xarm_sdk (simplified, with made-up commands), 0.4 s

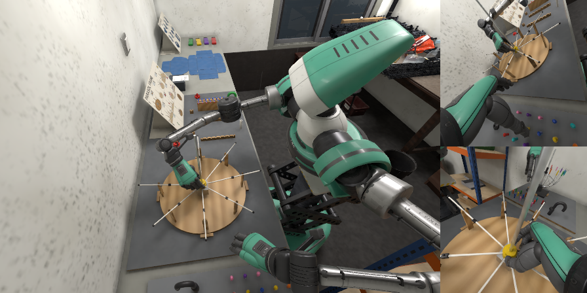R 521 22 95, -41 -11 -90, -28 96 1, 17, tips 15 24 124, 15 68 125, 6 43 74, -10 40 66, -21 39 59. L 379 350 176, 0 1 -100, -57 82 1, 96, tips 15 12 123, 21 -106 124, 4 -106 125, -12 -107 122, -28 -104 102. Base. Camera 494 516 826, -8 -68 -73, -99 14 -2
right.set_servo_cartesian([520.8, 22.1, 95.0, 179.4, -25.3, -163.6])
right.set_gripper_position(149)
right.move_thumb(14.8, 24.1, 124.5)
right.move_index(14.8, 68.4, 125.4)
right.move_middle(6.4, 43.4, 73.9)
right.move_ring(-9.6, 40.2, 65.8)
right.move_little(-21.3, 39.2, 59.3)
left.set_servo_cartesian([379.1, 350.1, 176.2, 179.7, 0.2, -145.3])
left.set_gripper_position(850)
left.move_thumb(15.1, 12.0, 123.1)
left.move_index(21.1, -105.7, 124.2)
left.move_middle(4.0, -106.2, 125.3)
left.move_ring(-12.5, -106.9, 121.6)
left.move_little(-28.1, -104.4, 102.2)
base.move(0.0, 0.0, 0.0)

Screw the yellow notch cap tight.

right.set_servo_cartesian([521.5, 20.2, 94.5, 179.9, -25.1, -163.8])
right.set_gripper_position(0)
right.move_thumb(16.1, 37.6, 121.6)
right.move_index(17.1, 54.0, 121.8)
right.move_middle(6.4, 43.4, 71.9)
right.move_ring(-9.6, 40.2, 63.7)
right.move_little(-21.3, 39.2, 57.3)
left.set_servo_cartesian([378.8, 349.2, 176.6, 179.7, 0.2, -145.3])
